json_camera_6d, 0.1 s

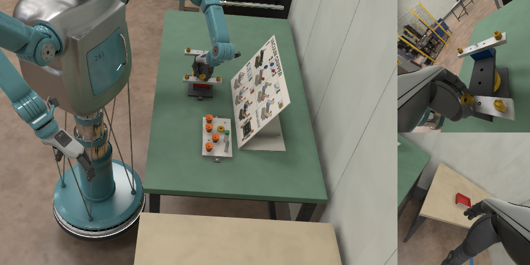R -357 98 1313, -8 69 72, 88 39 -27, 96, tips 15 -12 123, 21 106 124, 4 106 125. L 19 -236 1911, -8 69 72, 67 57 -48, 22, tips 16 -28 124, 21 -66 125, 4 -66 125. Base. Camera 2198, 8 -69 -72
{"right": {"position": [-0.357, 0.098, 1.313], "rotation": [0.469, -0.615, 0.634, 0.880, 0.389, -0.273], "gripper": 0.096, "thumb": [0.015, -0.012, 0.123], "index": [0.021, 0.106, 0.124], "middle": [0.004, 0.106, 0.125]}, "left": {"position": [0.019, -0.236, 1.911], "rotation": [0.740, -0.445, 0.504, 0.668, 0.572, -0.476], "gripper": 0.022, "thumb": [0.016, -0.028, 0.124], "index": [0.021, -0.066, 0.125], "middle": [0.004, -0.066, 0.125]}, "base": [0.000, 0.000, 0.000]}

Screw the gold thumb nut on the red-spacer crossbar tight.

{"right": {"position": [-0.357, 0.098, 1.313], "rotation": [0.469, -0.615, 0.634, 0.880, 0.389, -0.273], "gripper": 0.096, "thumb": [0.015, -0.012, 0.123], "index": [0.021, 0.106, 0.124], "middle": [0.004, 0.106, 0.125]}, "left": {"position": [0.018, -0.235, 1.910], "rotation": [0.976, -0.095, 0.198, 0.205, 0.718, -0.665], "gripper": 0.008, "thumb": [0.015, -0.037, 0.122], "index": [0.021, -0.059, 0.124], "middle": [0.004, -0.064, 0.124]}, "base": [0.000, 0.000, 0.000]}
